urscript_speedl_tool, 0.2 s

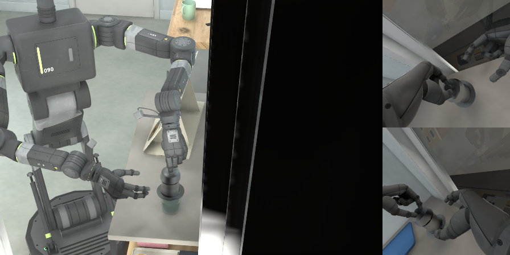R -137 1143 1232, 86 34 38, 40 0 -92, 77, tips 15 0 124, 24 92 126, 6 93 125, -10 40 66, -21 39 59. L -42 1113 1273, 0 100 0, -23 0 97, 4, tips 15 -33 124, 16 -60 125, 7 -45 63, -10 -43 55, -22 -41 51. Base. Camera 1311, 2 60 80, 100 -3 0

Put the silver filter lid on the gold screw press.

speedl(in_tool([0.000, 0.000, 0.000, 0.00, 0.00, 0.00]), a=5) # right
rq_move(50) # right
set_thumb([0.000, 0.000, 0.000]) # right
set_index([0.000, 0.000, 0.000]) # right
set_middle([0.000, 0.000, 0.000]) # right
set_ring([0.000, 0.000, 0.000]) # right
set_little([0.000, 0.000, 0.000]) # right
speedl(in_tool([-0.001, 0.003, 0.024, 0.00, 0.00, 0.00]), a=5) # left
rq_move(255) # left
set_thumb([0.000, 0.000, 0.000]) # left
set_index([0.000, 0.000, 0.000]) # left
set_middle([0.000, 0.000, 0.000]) # left
set_ring([0.000, 0.000, 0.000]) # left
set_little([0.000, 0.000, 0.000]) # left
set_base([0.000, 0.000, 0.00])
